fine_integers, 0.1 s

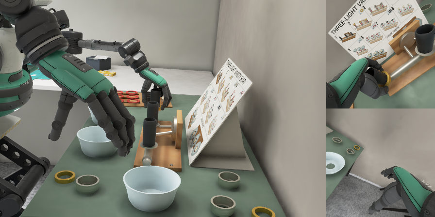R 425 -440 242, 0 -1 -100, 99 -16 0, 96, tips 15 -12 123, 21 106 124, 4 106 125, -13 107 122, -28 104 102. L 505 279 80, -1 -1 -100, -100 9 1, 43, tips 16 -17 124, 24 -76 125, 6 -75 125, -11 -43 56, -22 -42 51. Base. Camera 534 -945 457, 0 95 -30, 100 2 6
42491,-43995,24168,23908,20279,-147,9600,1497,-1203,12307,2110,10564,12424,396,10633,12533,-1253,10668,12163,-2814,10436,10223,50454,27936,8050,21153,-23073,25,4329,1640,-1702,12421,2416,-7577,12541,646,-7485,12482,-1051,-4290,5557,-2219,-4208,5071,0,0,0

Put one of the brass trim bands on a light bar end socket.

42501,-44000,24162,23909,20280,-148,9600,1492,-1200,12307,2112,10562,12425,393,10631,12533,-1256,10666,12164,-2816,10434,10224,50462,27928,8074,21146,-23067,14,4755,1620,-1452,12452,2435,-7821,12550,646,-7740,12514,-1072,-4316,5522,-2180,-4204,5072,-7,-17,-1
